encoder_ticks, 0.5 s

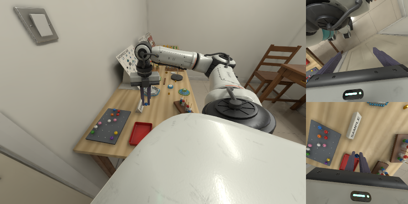R joints 74 86 -63 113 -87 100 80, 364 -432 124, 0 0 -100, -79 -61 0, 17. L joints 20 116 29 136 -35 101 -126, 195 285 290, 0 0 -100, 0 100 0, 128. Torso joints 287. Base. Head -60 39. Camera 113 -74 487, 39 -67 -64, -87 -50 0
2887,3025,1328,3333,1058,3184,2953,17,2281,3373,2377,3598,1649,3197,616,128,287,0,0,2048,1367,2496

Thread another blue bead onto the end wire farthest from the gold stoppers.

2916,3308,1294,3412,1136,3152,2704,15,2281,3373,2377,3599,1648,3196,617,128,288,0,0,2048,1367,2497
